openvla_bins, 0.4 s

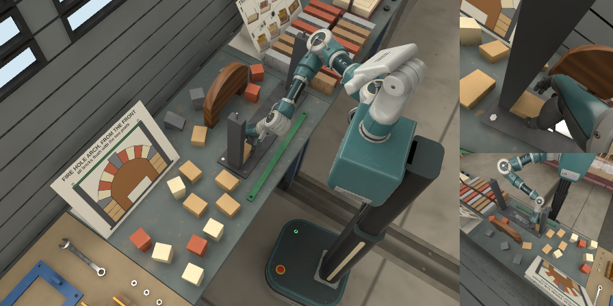R 53 -24 1530, -10 62 78, -84 -47 28, 64, tips 15 8 125, 24 88 126, 7 87 125, -10 40 66, -22 39 60. Base. Camera 1369, 1 -51 -86

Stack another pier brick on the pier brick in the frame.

122 75 89 112 101 96 170 128 127 128 128 126 128 128 128 128 128 128 128 128 128 128 128 128 128
